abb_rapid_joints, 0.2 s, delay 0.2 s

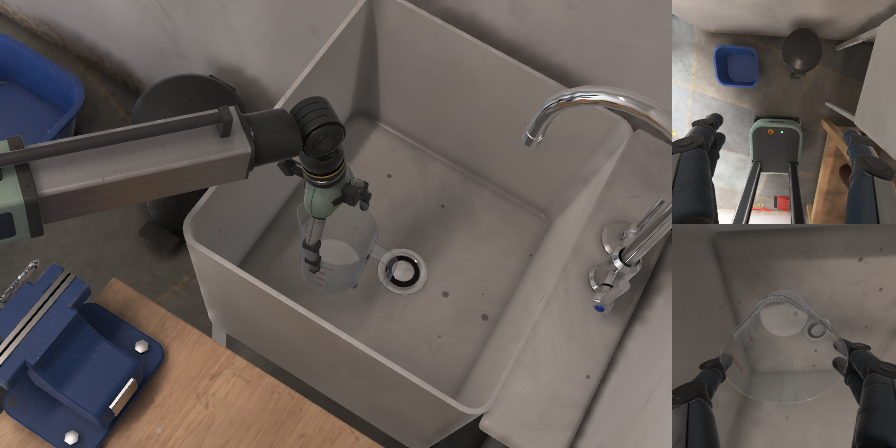R joints 37 83 233 -11 -75 -35, 571 -621 781, 1 -24 -97, 100 1 1, 111, tips 0 -66 146, 12 62 147, -12 62 147. L joints -21 107 221 0 -107 111, 624 -48 1034, 0 0 -100, 0 -100 0, 126, tips 0 75 145, 12 -74 147, -12 -74 147. Torso joints 583. Camera -1 -817 1954, 44 15 -89, 52 -85 11
T_ROB_R: MoveAbsJ [37.1,83.5,232.8,-11.3,-74.5,-35.2], vmax, fine, tool0;
T_ROB_R: g_MoveTo 110.9;
T_ROB_R: Set_thumb [0.0,-65.9,146.0];
T_ROB_R: Set_index [11.5,61.8,146.6];
T_ROB_R: Set_middle [-11.5,62.4,146.5];
T_ROB_L: MoveAbsJ [-20.7,106.9,220.7,0.0,-106.9,110.7], vmax, fine, tool0;
T_ROB_L: g_MoveTo 126.1;
T_ROB_L: Set_thumb [0.0,75.2,145.4];
T_ROB_L: Set_index [11.5,-74.1,146.5];
T_ROB_L: Set_middle [-11.5,-74.1,146.5];
Set_torso [582.9];

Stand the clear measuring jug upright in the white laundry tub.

T_ROB_R: MoveAbsJ [37.2,76.6,247.5,-11.8,-67.7,-33.8], vmax, fine, tool0;
T_ROB_R: g_MoveTo 96.2;
T_ROB_R: Set_thumb [0.0,-52.8,148.5];
T_ROB_R: Set_index [11.5,49.2,148.0];
T_ROB_R: Set_middle [-11.5,48.8,147.9];
